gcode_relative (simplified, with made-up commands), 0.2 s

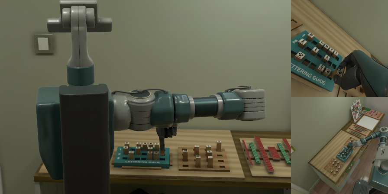R 417 -315 87, 0 -1 -100, 97 -24 0, 5, tips 15 32 124, 16 60 125, 7 45 62, -10 43 56, -22 41 51. Base. Camera -1240 44 830, 94 -17 -31, -17 -98 0

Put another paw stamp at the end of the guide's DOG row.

G91 G1 X0.1 Y0.2 Z-15.3 A0.0 B0.0 C0.0 S0.0
